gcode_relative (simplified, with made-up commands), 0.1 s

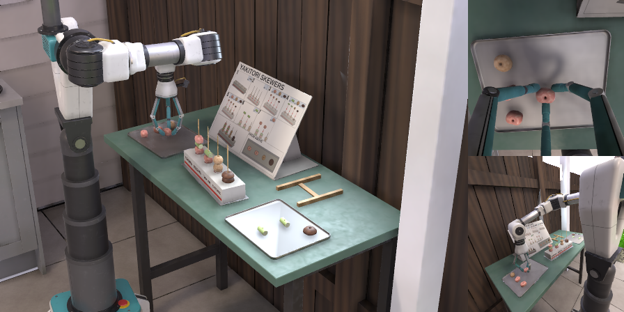R 379 208 36, 0 0 -100, -36 -93 0, 26, tips 0 -19 199, 15 9 199, -19 11 199. Base. Camera -357 -2137 1156, 35 82 -45, 92 -40 -1

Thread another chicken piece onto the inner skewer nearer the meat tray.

G91 G1 X1.4 Y-16.2 Z18.5 A0.1 B-0.1 C-0.6 S11.2
